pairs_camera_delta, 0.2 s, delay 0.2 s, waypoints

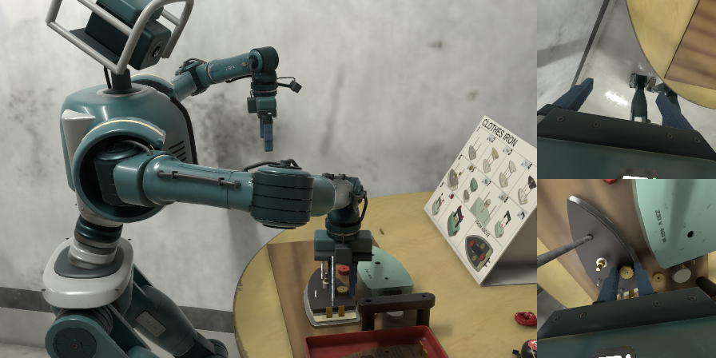R 149 220 1233, 3 94 35, 100 0 -9, 28. L -6 -102 1602, 3 94 35, 10 35 -93, 110. Base. Camera 1467, -4 -94 -35

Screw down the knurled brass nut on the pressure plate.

R: position x=+0 y=-1 z=-1 rotation rx=-0.6 ry=-20.9 rz=-7.9 grip=-6 | L: position x=+0 y=+0 z=+0 rotation rx=-0.3 ry=+0.0 rz=-0.2 | base forward=+0 left=+0 turn_left=+0.0
